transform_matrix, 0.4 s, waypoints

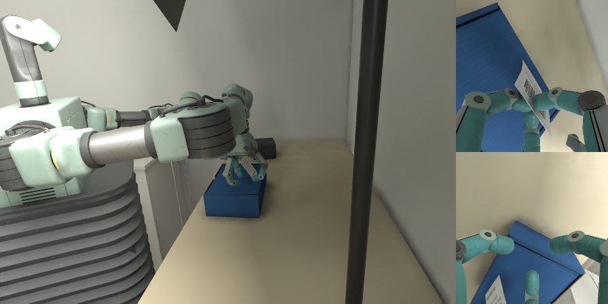R 527 -109 921, 2 -2 -100, -87 49 -3, 46, tips 0 -31 132, 27 15 133, -27 15 133. L 567 50 941, 55 -31 -77, 67 -38 64, 0, tips 0 9 132, 5 -3 132, -6 -3 132. Base. Camera 286 -833 1273, 25 91 -32, 95 -29 -9
right matrix: -0.489 -0.872 0.025 0.527 -0.872 0.489 -0.016 -0.109 0.002 -0.029 -1.000 0.921; gripper: 0.046; thumb: 0.000 -0.031 0.132; index: 0.027 0.015 0.133; middle: -0.027 0.015 0.133
left matrix: 0.491 0.671 0.555 0.567 0.871 -0.380 -0.311 0.050 0.002 0.636 -0.772 0.941; gripper: 0.000; thumb: 0.000 0.009 0.132; index: 0.005 -0.003 0.132; middle: -0.006 -0.003 0.132
base: 0.000 0.000 0.000

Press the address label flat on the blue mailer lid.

right matrix: -0.489 -0.872 0.025 0.539 -0.872 0.489 -0.016 -0.087 0.002 -0.029 -1.000 0.916; middle: -0.027 0.016 0.133
left matrix: 0.492 0.669 0.558 0.544 0.871 -0.379 -0.314 0.062 0.002 0.640 -0.768 0.916; thumb: 0.000 0.002 0.127; index: -0.003 0.002 0.124; middle: 0.004 0.002 0.124
